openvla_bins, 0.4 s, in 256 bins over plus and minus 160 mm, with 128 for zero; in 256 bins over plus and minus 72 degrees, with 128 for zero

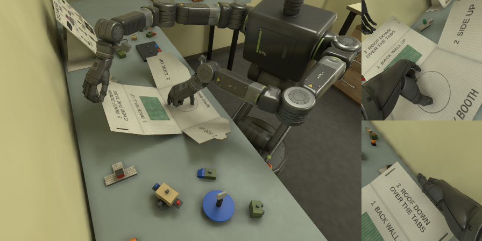R -261 -88 845, 16 71 69, -66 60 -46, 0, tips 64 96 79, 23 80 104, 5 83 110, -13 78 106, -32 69 91. L -1 -78 1009, 1 56 83, 100 0 -1, 57, tips 15 3 124, 15 -96 125, 6 -43 74, -10 -40 66, -21 -40 60. Base. Camera 714, 0 -67 -74

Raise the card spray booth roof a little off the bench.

110 163 154 124 122 134 0 128 128 128 128 128 128 127 128 129 128 128 128 128 128 128 128 128 128 128 128 128 113 128 128 128 128 128 128 128 128 128 128 128 128 128 128 128 128 128 128
